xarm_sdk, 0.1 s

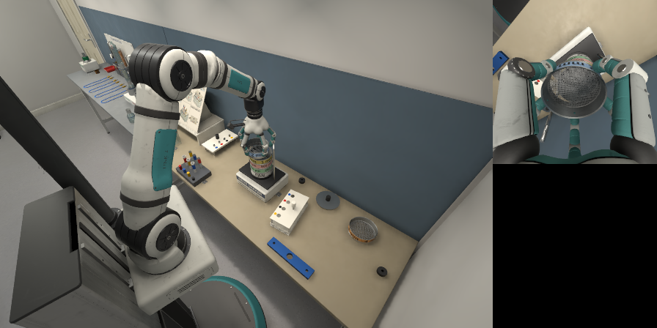R 535 260 1061, -1 0 -100, 98 21 -1, 98, tips 0 -58 147, 54 -18 146, 33 45 146, -34 46 147, -55 -19 146. Base. Camera 139 -397 1696, 33 64 -69, 85 -53 -9
arm.set_servo_cartesian([534.7, 259.5, 1061.5, -179.5, 0.2, 102.4])
arm.set_gripper_position(529)
arm.move_thumb(0.0, -58.4, 146.6)
arm.move_index(54.0, -18.1, 146.5)
arm.move_middle(33.2, 45.2, 146.3)
arm.move_ring(-33.9, 45.9, 146.7)
arm.move_little(-55.3, -18.7, 146.4)
base.move(0.0, 0.0, 0.0)

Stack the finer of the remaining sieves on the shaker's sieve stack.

arm.set_servo_cartesian([540.8, 261.6, 1062.7, -179.9, 0.1, 102.4])
arm.set_gripper_position(448)
arm.move_thumb(0.0, -49.9, 145.9)
arm.move_index(35.6, -10.5, 143.5)
arm.move_middle(18.4, 32.1, 143.3)
arm.move_ring(-21.4, 29.7, 143.6)
arm.move_little(-36.1, -9.5, 143.4)
